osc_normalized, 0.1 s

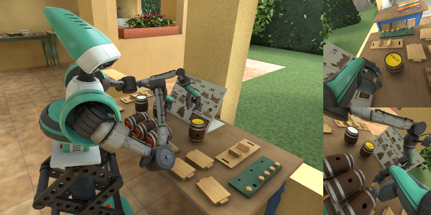R 411 52 195, -5 0 -100, 70 72 -4, 17, tips 15 31 124, 23 62 125, 6 63 125, -10 43 56, -22 42 51. L 623 110 162, -23 -15 -96, -79 61 9, 16, tips 15 -31 124, 24 -62 125, 6 -62 125, -10 -40 66, -21 -39 60. Base. Camera 60 -865 712, 32 84 -44, 94 -35 2

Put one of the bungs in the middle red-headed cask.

[-0.076, 0.066, 0.003, 0.006, -0.018, 0.098, 0.97, 0.000, 0.000, 0.000, 0.000, 0.000, 0.000, 0.000, 0.000, 0.000, 0.000, 0.000, 0.000, 0.000, 0.000, 0.000, 0.000, 0.000, 0.000, 0.000, 0.000, 0.000, 0.68, 0.000, 0.000, 0.000, 0.000, 0.000, 0.000, 0.000, 0.000, 0.000, 0.000, 0.000, 0.000, 0.000, 0.000, 0.000, 0.000, 0.000, 0.000]
